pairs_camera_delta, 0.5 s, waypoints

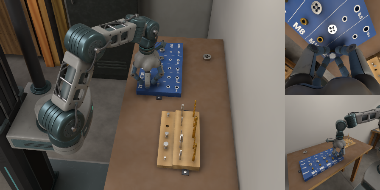R 20 -59 1365, 2 70 71, 1 71 -70, 29, tips 0 -24 158, 24 0 158, 0 24 157, -24 0 157. Base. Camera 980, -2 -70 -71

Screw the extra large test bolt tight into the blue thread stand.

position x=+0 y=+0 z=-1 rotation rx=-1.2 ry=-45.3 rz=-45.9 grip=-1 thumb thumb_x=+0 thumb_y=+1 thumb_z=+0 index index_x=+1 index_y=+0 index_z=+0 middle middle_x=+0 middle_y=+0 middle_z=+0 ring ring_x=-1 ring_y=+0 ring_z=+0
